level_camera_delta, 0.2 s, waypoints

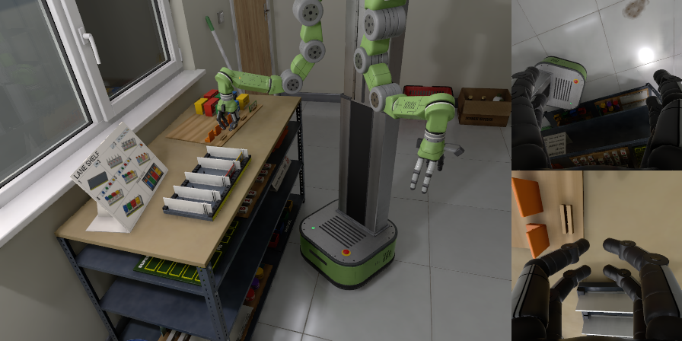R -224 854 1673, -9 100 3, 92 9 -37, 15, tips 19 -15 147, 18 15 147, -18 15 147, -18 -16 147. L 498 790 1041, 0 100 0, -63 0 -77, 126, tips 18 74 147, 18 -74 147, -18 -74 147, -18 74 147. Base. Camera 957, -6 56 83, 99 10 0

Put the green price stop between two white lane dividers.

R500500567502502500499t500500500i500500500m500500500r500500500 L500500500500500500500 B500500500
